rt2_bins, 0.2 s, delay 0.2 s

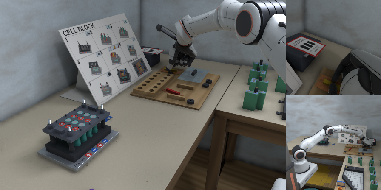R 744 -574 16, 35 4 -94, 14 -99 0, 0, tips 25 52 154, 26 80 157, 9 62 97, -14 57 86, -30 57 78. Base. Camera 173 497 469, 51 -74 -44, -83 -56 0

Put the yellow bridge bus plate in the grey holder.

0 128 129 137 128 128 128 255 128 128 128 128 128 128 128 128 126 128 128 127 128 129 126 128 128 128
